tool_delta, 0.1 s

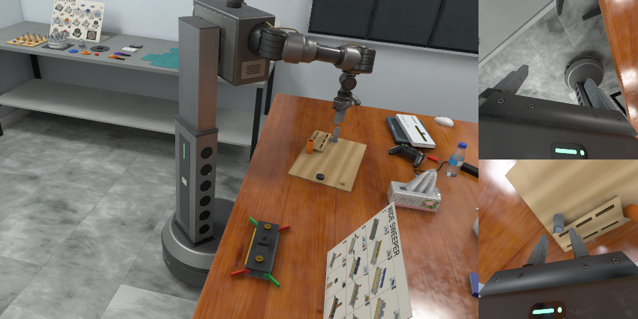R 562 850 1795, 1 100 0, -69 0 -73, 42. L 32 661 2306, 0 100 0, 55 0 -83, 110. Base. Camera 975, 4 53 85, 100 -7 0

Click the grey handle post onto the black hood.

R501501514 L500500500 B500500500
